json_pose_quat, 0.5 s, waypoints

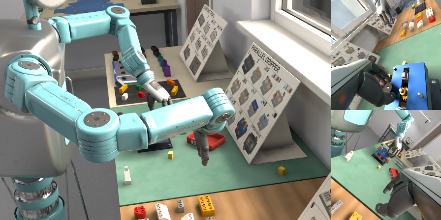R 524 -319 133, 0 0 -100, 2 100 0, 18, tips 15 24 124, 15 70 126, 6 43 74. L 458 33 87, 4 -4 -100, -71 71 -5, 27, tips 15 -26 124, 24 -67 125, 7 -68 125. Base. Camera 305 -1354 773, 11 90 -42, 99 -15 -6
{"right": {"position": [0.524, -0.319, 0.133], "rotation": [0.002, -0.009, -1.000, 0.000], "gripper": 0.018, "thumb": [0.015, 0.024, 0.124], "index": [0.015, 0.070, 0.126], "middle": [0.006, 0.043, 0.074]}, "left": {"position": [0.458, 0.033, 0.087], "rotation": [0.012, -0.383, 0.923, -0.025], "gripper": 0.027, "thumb": [0.015, -0.026, 0.124], "index": [0.024, -0.067, 0.125], "middle": [0.007, -0.068, 0.125]}, "base": [0.000, 0.000, 0.000]}

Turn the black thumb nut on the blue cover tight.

{"right": {"thumb": [0.015, 0.023, 0.124], "middle": [0.006, 0.044, 0.074]}, "left": {"position": [0.459, 0.033, 0.087], "rotation": [0.012, -0.382, 0.924, -0.025], "gripper": 0.002, "thumb": [0.018, -0.052, 0.116], "index": [0.022, -0.052, 0.121], "middle": [0.006, -0.054, 0.121]}}
